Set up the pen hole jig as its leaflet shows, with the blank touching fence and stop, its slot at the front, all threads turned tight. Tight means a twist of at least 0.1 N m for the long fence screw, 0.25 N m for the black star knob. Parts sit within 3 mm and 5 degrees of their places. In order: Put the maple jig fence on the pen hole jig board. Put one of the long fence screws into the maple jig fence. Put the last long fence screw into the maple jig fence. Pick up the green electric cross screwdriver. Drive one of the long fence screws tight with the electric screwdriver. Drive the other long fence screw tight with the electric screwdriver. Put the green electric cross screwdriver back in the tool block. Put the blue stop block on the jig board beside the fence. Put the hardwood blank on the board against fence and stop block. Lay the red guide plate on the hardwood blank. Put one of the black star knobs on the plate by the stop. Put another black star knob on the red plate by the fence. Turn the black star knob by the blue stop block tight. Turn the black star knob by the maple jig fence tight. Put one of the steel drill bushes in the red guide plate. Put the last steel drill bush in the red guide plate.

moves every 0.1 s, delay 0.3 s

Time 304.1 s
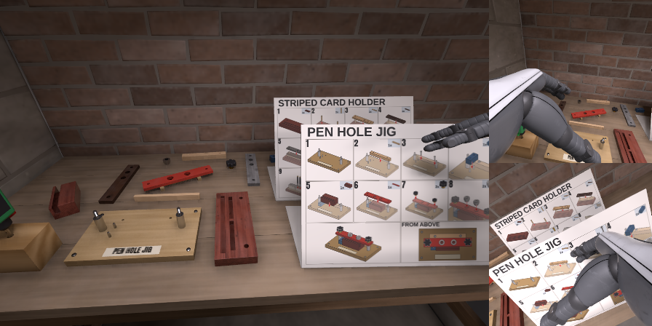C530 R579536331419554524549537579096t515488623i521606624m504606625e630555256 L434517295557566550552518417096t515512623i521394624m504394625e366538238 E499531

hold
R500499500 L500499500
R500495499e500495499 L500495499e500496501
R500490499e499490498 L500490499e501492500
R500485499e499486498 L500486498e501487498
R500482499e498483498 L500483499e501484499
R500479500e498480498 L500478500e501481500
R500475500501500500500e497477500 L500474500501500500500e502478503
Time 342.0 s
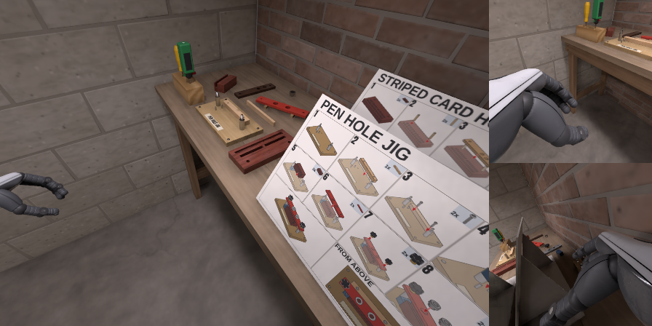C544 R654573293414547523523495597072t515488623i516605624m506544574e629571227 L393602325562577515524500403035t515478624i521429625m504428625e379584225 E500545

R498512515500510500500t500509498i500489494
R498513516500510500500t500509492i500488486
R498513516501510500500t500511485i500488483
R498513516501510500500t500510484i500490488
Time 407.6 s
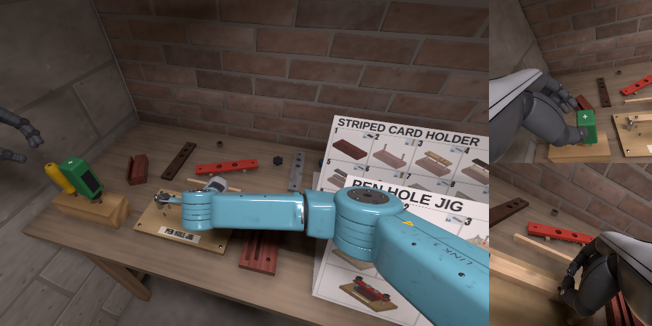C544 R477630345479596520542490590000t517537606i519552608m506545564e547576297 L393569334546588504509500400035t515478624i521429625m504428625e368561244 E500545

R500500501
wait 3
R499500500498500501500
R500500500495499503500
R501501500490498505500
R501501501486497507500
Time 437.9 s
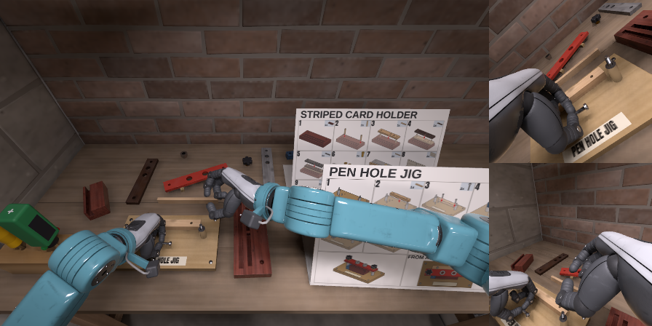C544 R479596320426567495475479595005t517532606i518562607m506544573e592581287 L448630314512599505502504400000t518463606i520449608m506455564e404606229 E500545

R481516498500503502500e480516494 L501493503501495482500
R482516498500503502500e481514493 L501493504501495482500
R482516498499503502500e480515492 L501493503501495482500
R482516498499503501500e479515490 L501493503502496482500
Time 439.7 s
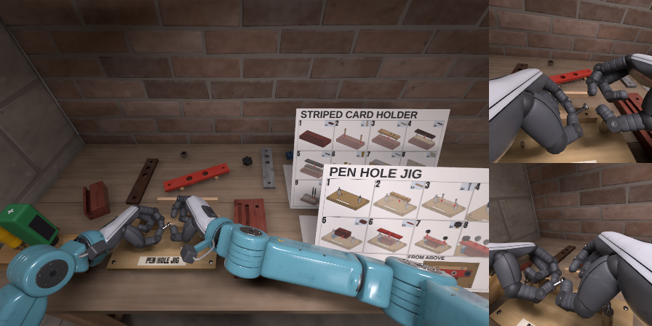C544 R457615319422563503487480597007t517531607i518563608m506544574e569599278 L452621318573567515521500402000t518463606i520449608m506455564e406605218 E500545

R493506500
R493505500
R494506500
R496504500
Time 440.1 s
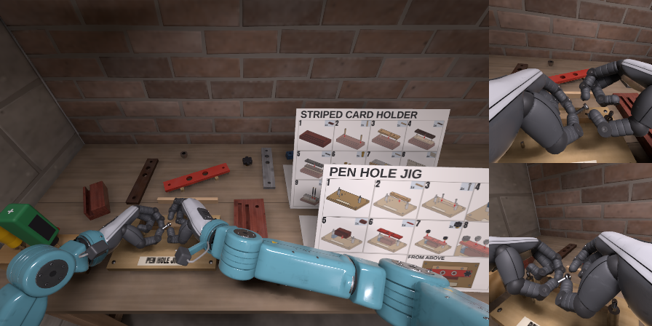C544 R454617318423564503487480597007t517531607i518563608m506544574e566600278 L452621318573567515521500402000t518463606i520449608m506455564e406605218 E500545

R497503500
hold
hold
hold
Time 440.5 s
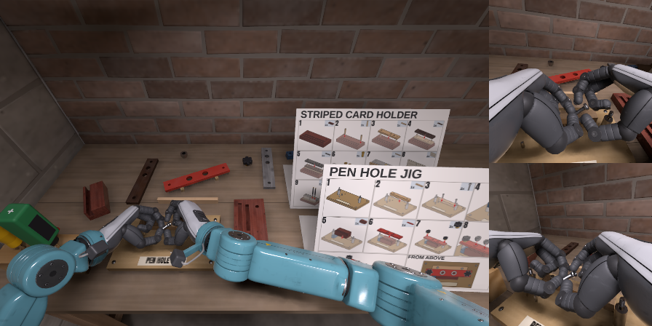C544 R453619318423564503487480597007t517531607i518563608m506544574e564600277 L452621318573567515520500402000t518463606i520449608m506455564e406605218 E500545

Rt500505500i500494500
hold
Ri500494499
Ri501494499
Ri501494500
Rt500501500
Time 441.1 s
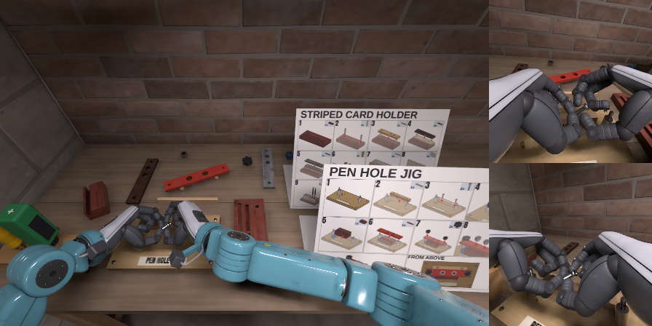C544 R452619318423564503487480597002t517534606i518559609m506544574e564600277 L452621318573567515520500402000t518463606i520449608m506455564e406605218 E500545

Rt500502500i500499500
Rt500500499i500498498
Rt501501499i501497498m500500497
hold
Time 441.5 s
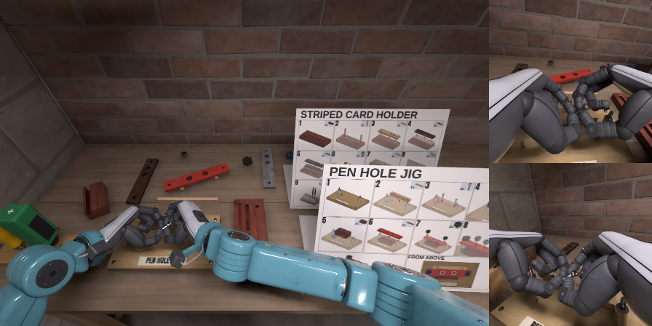C544 R452619319423564503487480597000t517536606i519554609m506544574e564600277 L452621318573567515520500402000t518463606i520449608m506455564e406605218 E500545

Rt501502499i501496499m500500497
R500499500i500497499m500500497
R501499500m500500497
Rm500500497
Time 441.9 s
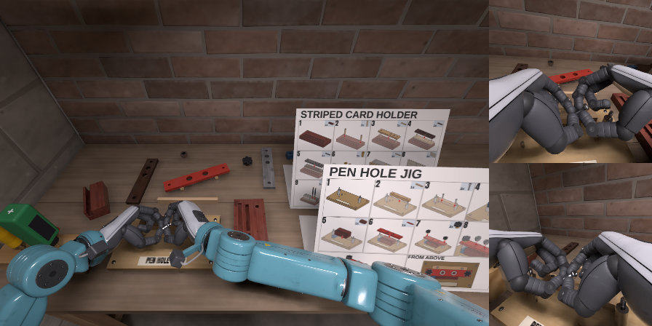C544 R452619319423564503487480597000t518536606i520553608m506544572e564600277 L452621318573567515520500402000t518463606i520449608m506455564e406605218 E500545

Rm500500497
hold
hold
hold
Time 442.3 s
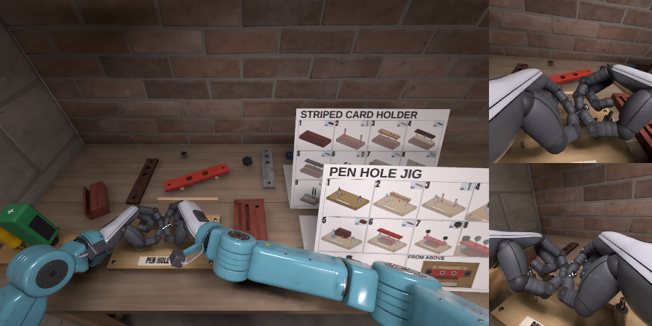C544 R453619319423564503487480597000t518536606i519552608m506544568e564600277 L452620318573567515520500402000t518463606i520449608m506455564e406605218 E500545

hold
hold
hold
hold
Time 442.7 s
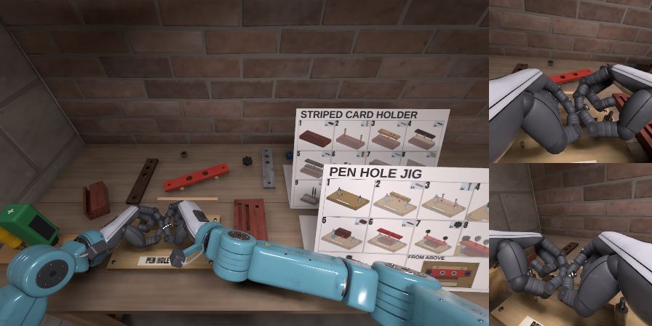C544 R453619319423564503487480597000t518536606i519552608m506544566e564600277 L452620318573567515520500402000t518463606i520449608m506455564e406605218 E500545

hold
hold
Lt500498500i500502499
Lt499500500i500501500
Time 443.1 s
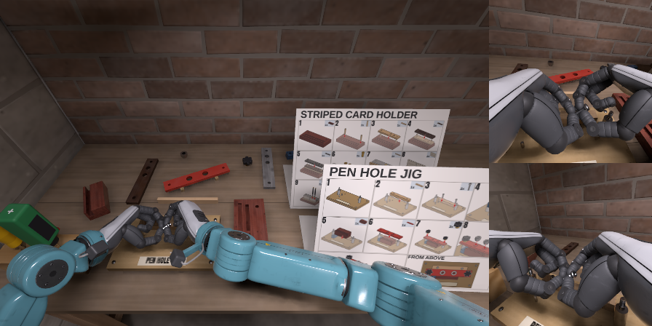C544 R453619319423564503487480597000t518536606i519552608m506544566e564600277 L452620318573567515520500402000t518463606i520449608m506455564e406605218 E500545

Lt500501500i500499500
Lt500502500i500498500
Lt500503500i500497500
Lt500503500i500497500
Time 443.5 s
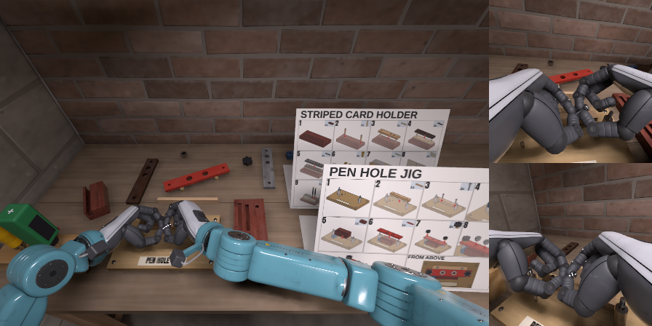C544 R453619319423564503487480597000t518536606i519552608m506544566e564600277 L452620318573567515521500402000t518464607i519449608m506455564e406605218 E500545

Lt500507501i499490500m500501504
Lt500505501m500500506
Lt500501500m500501507
Lm500500506
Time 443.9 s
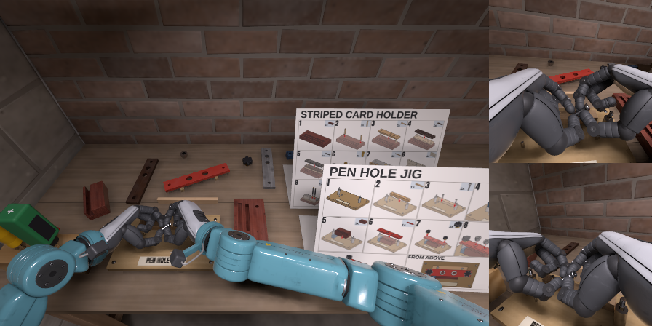C544 R453619318423564503487480597000t518536606i519552608m506544566e564600277 L452621318573567515521500402001t518467607i519446608m506456564e406605218 E500545

L499499500t500499499i499499499
L497499499
L494500498m500500501
L490500498t500501500
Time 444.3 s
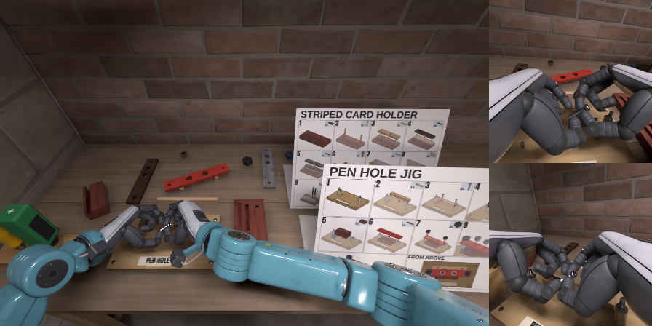C544 R453619319423564503487480597000t518536606i519552608m506544566e564600277 L452621318573567515520500402007t518469607i518437608m506457573e406605218 E500545

L489500498
L491500498
L494500499
Rt500503499
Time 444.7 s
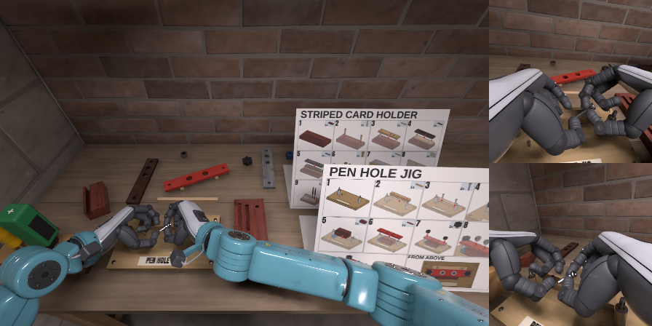C544 R453619319423564503487480597000t518536606i519552608m506544566e564600277 L449620318573567515521500402008t518469606i518437607m506457574e404604217 E500545

hold
hold
R501501501500500497500 L499498499
R502501503500501493500 L498496499
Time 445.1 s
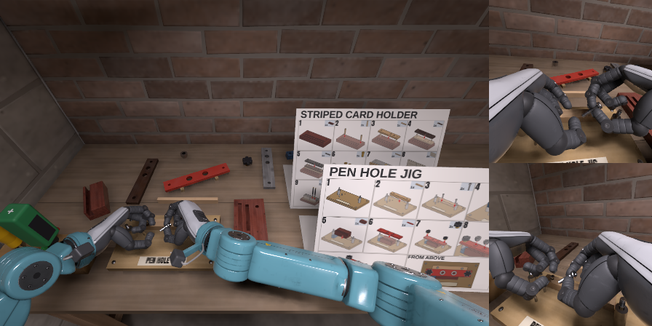C544 R453619319423564503487480597000t518536606i519552608m506544566e564600277 L447620317573567515521500402008t518470606i518437607m506457574e402603216 E500545

R504502505500503488500e493489514 L495492498
R506504507500505483500 L493489497
R506504509500505481500 L492487497
R506505509500504481500 L493487497
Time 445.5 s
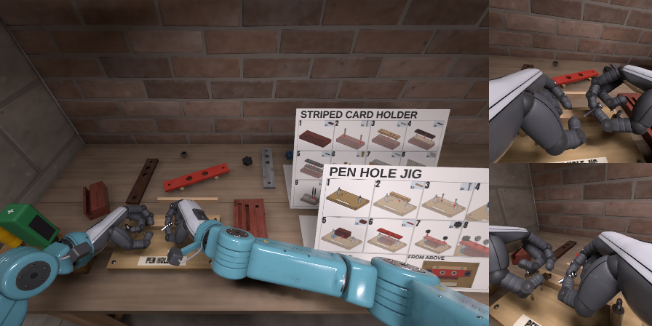C544 R454620319427569504487481597000t518536606i519552608m506544566e563599278 L446619317573567515520500402008t518470606i518437607m506457574e402602216 E500545

R506504510500504481500 L494490498
R507504510500505480500 L496494498
R506504509500505480500e479482514
R506505509500504480500e479476518
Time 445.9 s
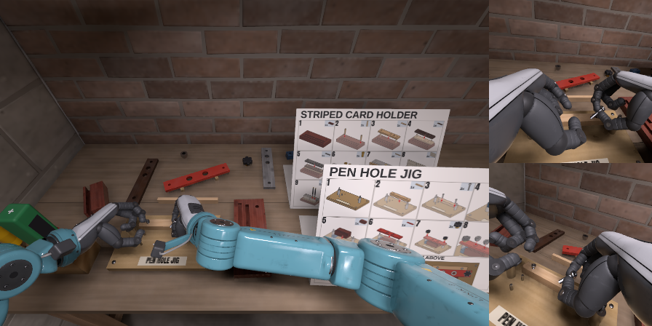C544 R457622323448585508489484598000t518536606i519552608m506544566e558594284 L443614316573567515521500402008t518470606i518437607m506457574e399600215 E500545

R506505510500504481500e478477515
R506506510500504481500
R505508510500503481500
R505510509500503483500
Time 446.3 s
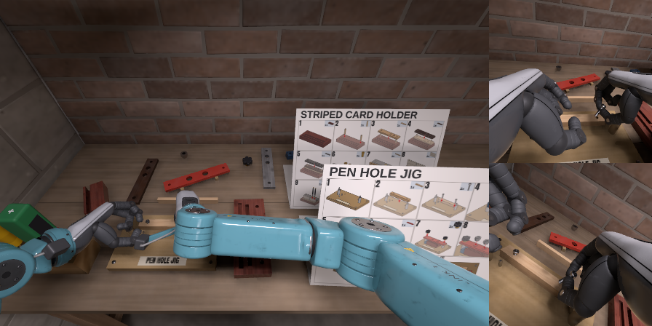C544 R461625327475596511491487599000t518536606i519552608m506544566e550587290 L442613315573567515521500402008t518470606i518437607m506457574e398599215 E500545

R503511505500502489500
R502510502500501495500
R501506500
hold
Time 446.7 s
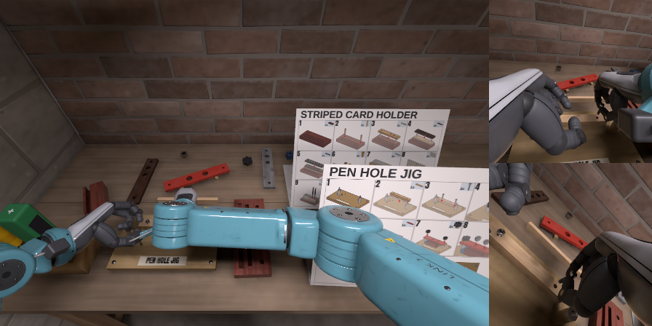C544 R464629331500599511493489599000t518536606i519552608m506544566e540581292 L442613315573567515520500402008t518470606i518437607m506457574e398600215 E500545

hold
hold
R500501501
R500502501499500500500
R500504501
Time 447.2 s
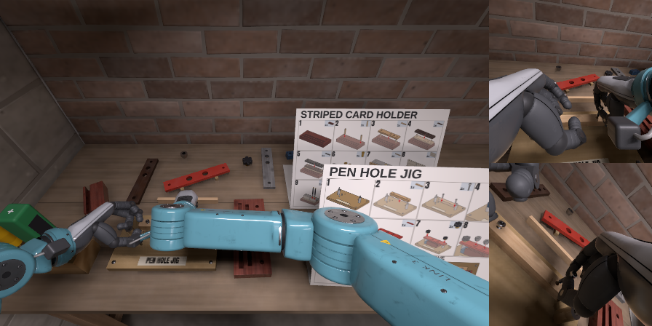C544 R464631331503599511493489599000t518536606i519552608m506544566e538581291 L442613315573567515520500402008t518470606i518437607m506457574e398600215 E500545

R499504500
R500504500
R500504500
R500504500
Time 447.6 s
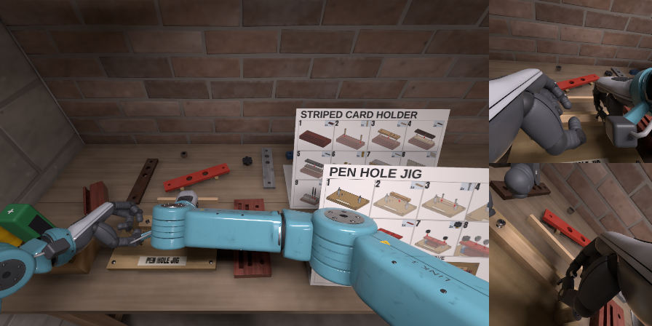C544 R464632332503599510493490599000t518536606i519552608m506544566e538582291 L442613315573567515520500402008t518470606i518437607m506457574e398600215 E500545

hold
R500501500
hold
hold
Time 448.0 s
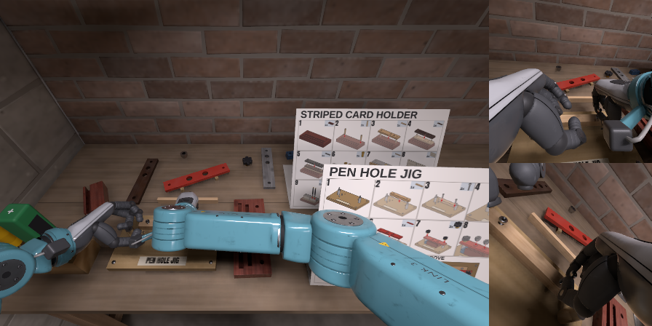C544 R464633332503599510493490599000t518536606i519552608m506544566e537582291 L442613315573567515520500402008t518470606i518437607m506457574e398600215 E500545

hold
R500502500
R500504500t500502499
R500505500t500501500i500499500
R500505500t500499500i500501500
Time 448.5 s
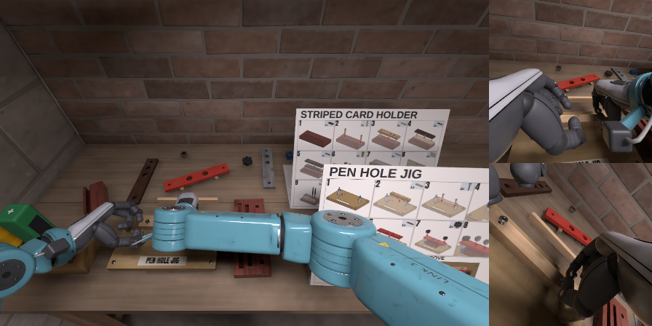C544 R464634332503599510493490599000t518536606i519552608m506544566e537582290 L442613315573567515520500402008t518470606i518437607m506457574e398600215 E500545

Rt500498500
Rt500498500i500502500
Rt500497500i500503500
Rt500494501i499507499m500500501
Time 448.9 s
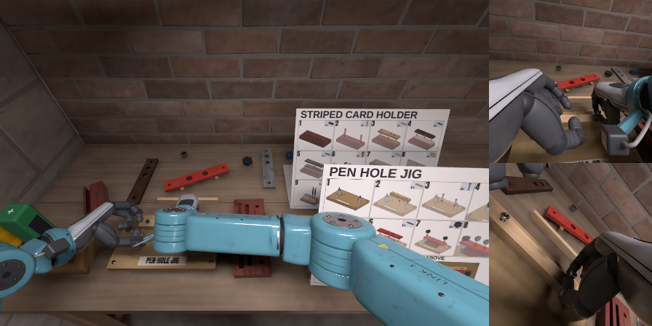C544 R464635332503599510493490599000t517536606i519553608m506544566e537583290 L442613315573567515520500402008t518470606i518437607m506457574e398600215 E500545

Rt500495500i499508500m500500504
Rt500498500m500500506
Rt500501500i499503500m500500506
hold
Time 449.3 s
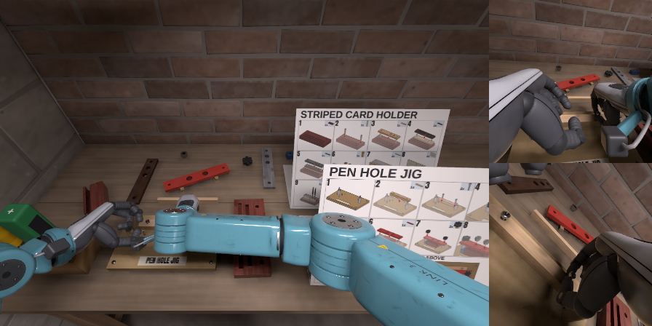C544 R464636332503599510493490599003t517532607i519557608m506544566e537583290 L442613315573567515520500402008t518470606i518437607m506457574e398600215 E500545

hold
Rm500500501 L496497500500500502500
L491493499499501504500
L484487499498502507500
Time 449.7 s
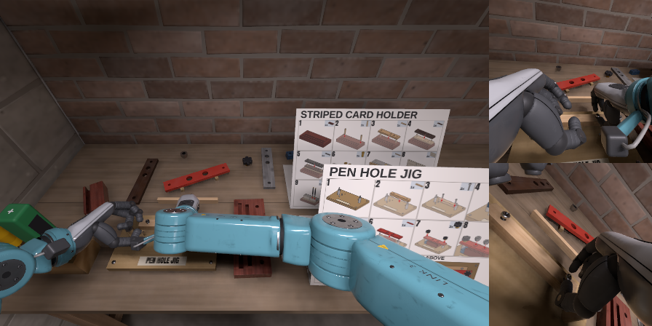C544 R464636332503599510493490599007t517531607i518563608m506544573e537583290 L442613315573567515520500402008t518470606i518437607m506457574e398600215 E500545

L479484498498502510500
L481486498499502509500
L488491499499502506500
L494495500
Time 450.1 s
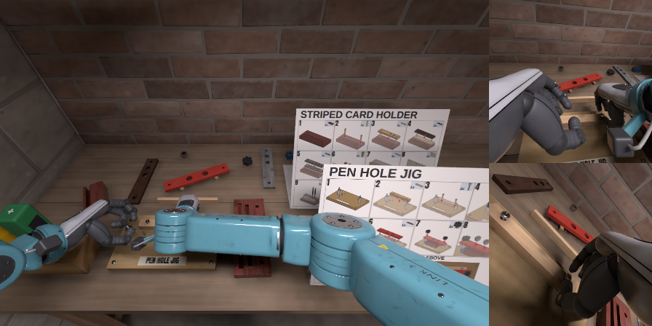C544 R464636332503599510493490599007t517531607i518563608m506543574e537583290 L439610315569571513519500402008t518470606i518437607m506457574e394597216 E500545

hold
hold
hold
Lt500501501i500498502m500500501
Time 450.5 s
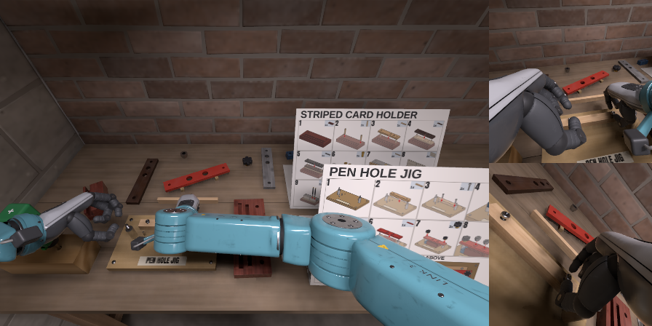C544 R464636332503599510493490599007t517531607i518563608m506543574e537583290 L433606314562578511517500401008t518470606i518437607m506457574e388593218 E500545

Lt501506508i499490511m499500509
Lt501519517i498476518m498487534
Lt499533516i501465513m498458547
Lt499531509i503473505m499445539
Lt498522501i503484499m500456517
Lt498512498i503493499m500476502
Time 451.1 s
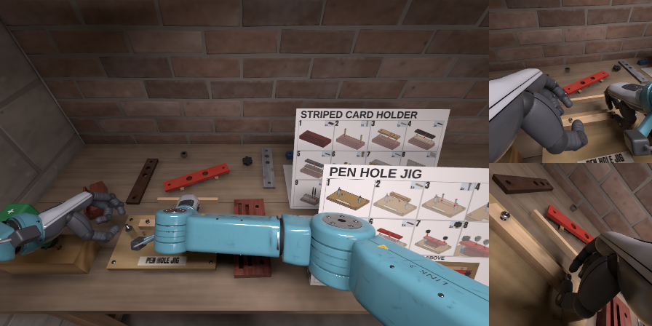C544 R464636332503599510493490599007t517531607i518563608m506543574e537583290 L433606314562577511517500401022t518477615i516425620m505456587e388593218 E500545

Lm500487499
Li502499500
hold
R500497500 L496497500500500502500t499495501i500505501m500508500
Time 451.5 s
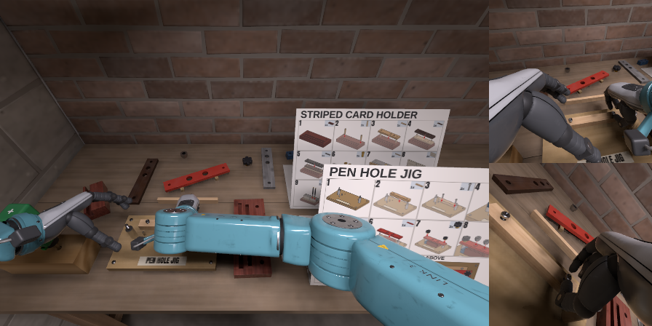C544 R464636332503599510493490599007t517531607i518563608m506543574e537583290 L433606314562577511517500401096t516511624i520394624m504399626e388593218 E500545

R500491500 L490490501499501505500t500489501i500511501m500512500
R503481501e504492508 L480480502498503510500t500487501i500512501m500512500
R507470503500502501500e510488512 L469470504498504515500t500487500i500512500m500512500
R518465507499504503500e521485516 L462465504498505518500t500497500i500501500m500502500
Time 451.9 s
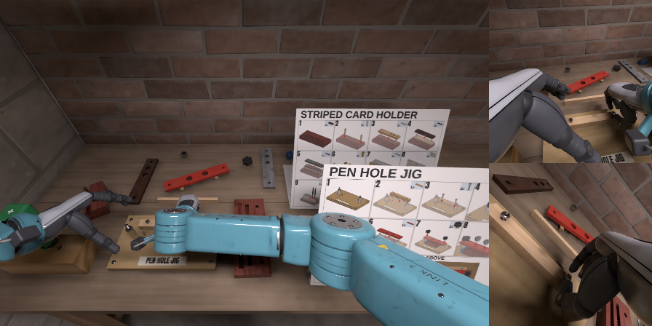C544 R464635332503599510493490599007t517531607i518563608m506543574e537583290 L432605314562578511517500401096t515511623i521396625m504396625e388592218 E500545

R532467512499507506500e534486518 L460463503497505519500t500493500i500504500m500503500
R543470515499509508500e543493513 L460464501498505519500t500497500i500503500m500503500
R547472517499509509500 L460467499498505520500t500496500i500502500m500502500
R547472517499509509500 L460471495499505520500t500493500i500503500m500503500
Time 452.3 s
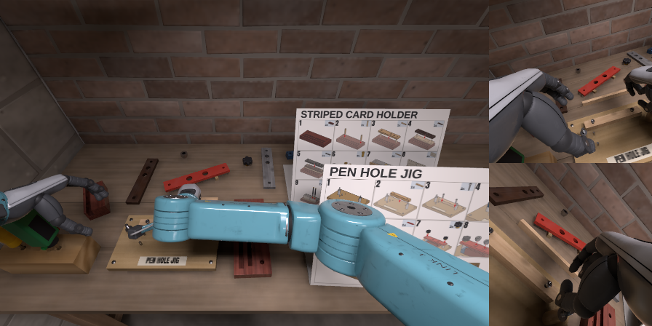C544 R470622334500600510497490599007t517531607i518563608m506543574e546577297 L417593315543590505511500401073t516497624i521409626m504409625e375577227 E500545

R546473517499510509500 L460475491499505520500t500499500i501500500m500501500
R546473516500510509500 L466482488499504517500t500496500i500503500m500502500
R547473516500510508500e541493497 L475491487499503512500t500503500i500501500m500501500
R548474515501510508500e541492495 L485498490499502508500
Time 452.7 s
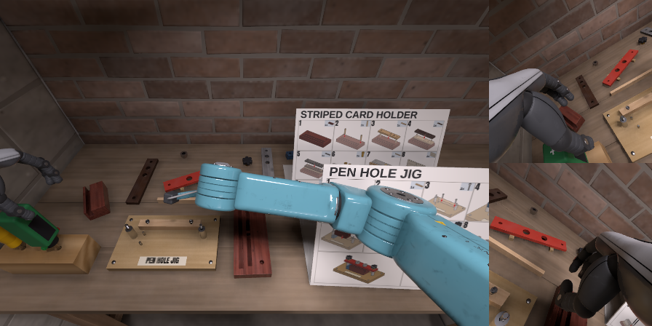C544 R488610341488599510511492599007t517531607i518563608m506543574e565576298 L399580314516599501503501400063t516491624i521412626m504412625e369567230 E500545

R548474515501511509500e540493493 L493500495
R548476514501511509500e539494490
R549476513502511509500
R550476511503510509500
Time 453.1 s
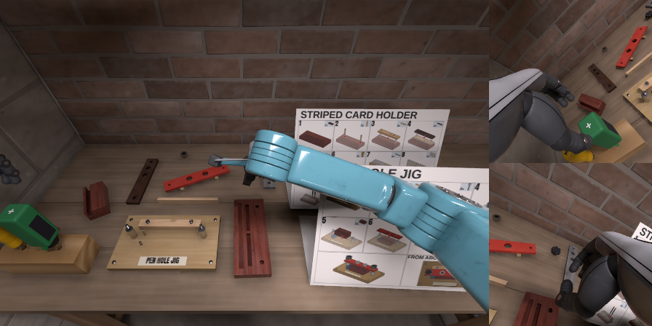C544 R508599347477596513527493596007t517531607i518563608m506543574e583574296 L389576310500600500499500400064t515492624i521414626m504414625e370567228 E500545

R550477510503511509500
R550478510503511509500
R551479509504511509500e534491479
R551479508505511509500e534489477
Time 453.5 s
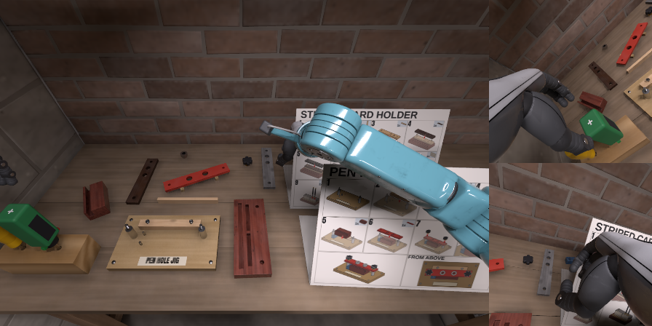C544 R526590352467593519540495591007t517531607i518563608m506543574e595572292 L389576309500600500499500400064t515493624i521414626m504414625e370567228 E500545

R552480507505511509500
R552481506505512509500
R552482506505512509500
R551482506506512508500
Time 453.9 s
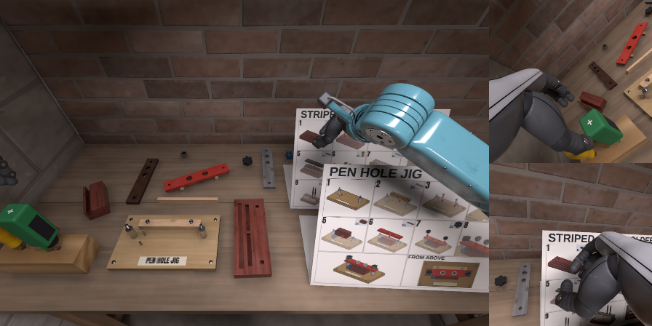C544 R547580356459586531555496583007t517531607i518563608m506543574e609568283 L389576309500600499499499400064t515493624i521414626m504414625e370567228 E500545

R551482505506512508500
R544484504505510507500e518487477
R532489503504507505500
R518493502503504502500
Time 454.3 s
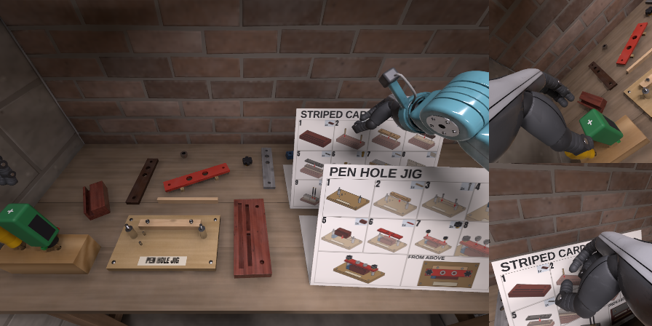C544 R569572359455577544569499573007t517531607i518563608m506543574e620565271 L389576309500600499499499400064t515493624i521414626m504414625e370567228 E500545

R507498501501502501500
hold
hold
hold
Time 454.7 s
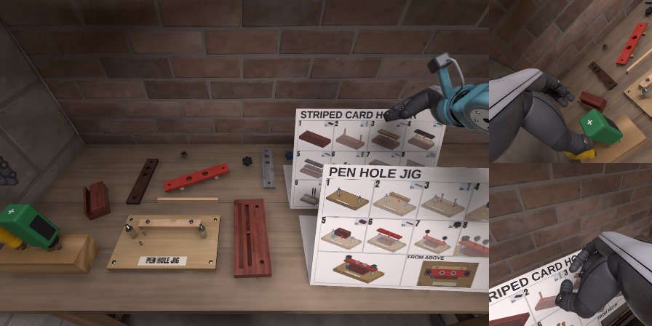C544 R583566361455571554576500565007t517531607i518563608m506543574e626561264 L389576310500600499499499400064t515493624i521414626m504414625e370567228 E500545

L500505500
L500512501t500489500i500506500m500504500
L501521501t500498500i500501500m500502500
L501527501500501501500t500493500i500504500m500503500
L501529500t500502500i500501500
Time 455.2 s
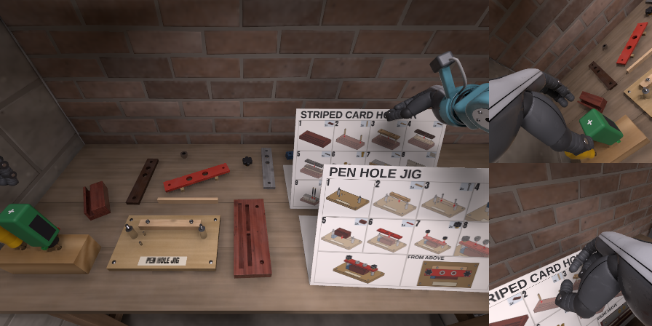C544 R583567361455571554577500564007t517531607i518563608m506543574e626561264 L389578310500600499499499400064t515493624i521414626m504414625e370568227 E500545

L501528500i500501500
L500524500
L500519500t500498500i500502500m500503500
L500513500t500496500i500505500m500505500
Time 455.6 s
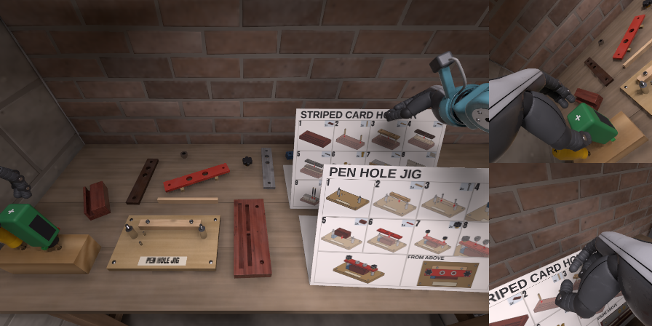C544 R583567361455571554577500564007t517531607i518563608m506543574e626561264 L390587310499600499498499400055t515487625i521418626m504417625e373573224 E500545

L500508500t500496500m500505500
Lt500496500i500505500m500505500
Lt500496500i500506500m500505500
Lt500496500i500506500m500505500
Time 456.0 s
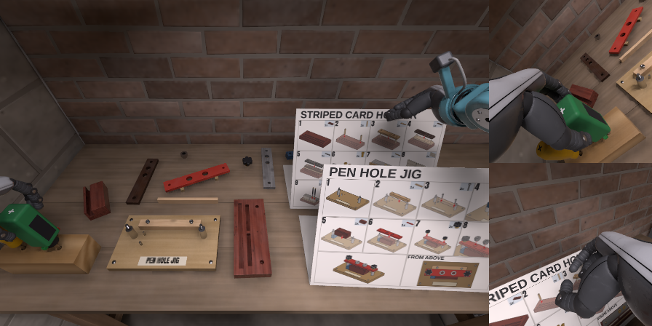C544 R583567361455571554577500564007t517531607i518563608m506543574e626561264 L390596310499600499498499400052t515487625i521420626m504420625e375576222 E500545

Lt500496500i500506500m500505500
Lt499500500i500506500m500505500
Li500501500m500505500
Lt501483496i500510497m500504498
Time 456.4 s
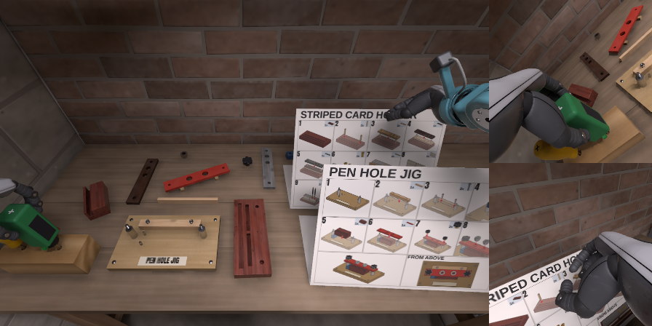C544 R583567361455571554577500564007t517531607i518563608m506543574e626561264 L390597310499600499498499400041t516482625i521427626m504426625e375577221 E500545

Lt503466490i499520494m500508497
Lt505454482i499527489m500513494
Lt504457484i499528490
Lt505457483i499529489m500515495
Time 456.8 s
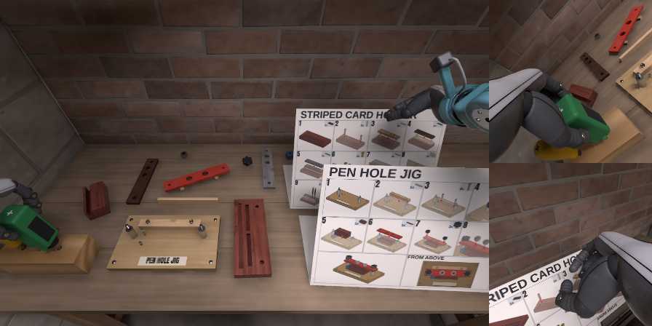C544 R583567361455571554577500564007t517531607i518563608m506543574e626561264 L390597310499600499498499400038t515483625i521430626m504430626e375577221 E500545

hold
hold
hold
L500494500
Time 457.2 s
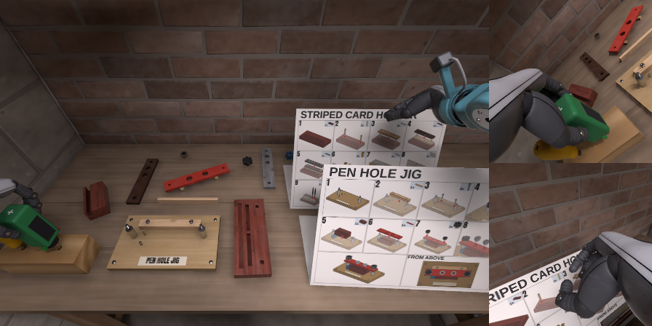C544 R583567361455571554577500564007t517531607i518563608m506543574e626561264 L390597310499600499498499400035t515480624i521430625m504429625e375577221 E500545

L500486500
L500474500
L500465500
L501460500
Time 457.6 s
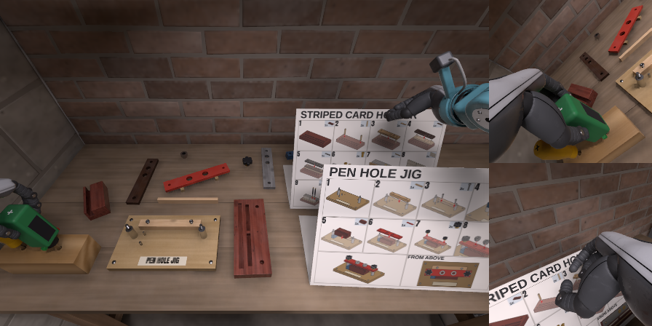C544 R583567361455571554577500564007t517531607i518563608m506543574e626561264 L390596310499600499498499400035t515480624i520430625m504430625e375576222 E500545

L503461501500501500500
L515467506500504500500
L530474511500508500500
L543484515500511500500
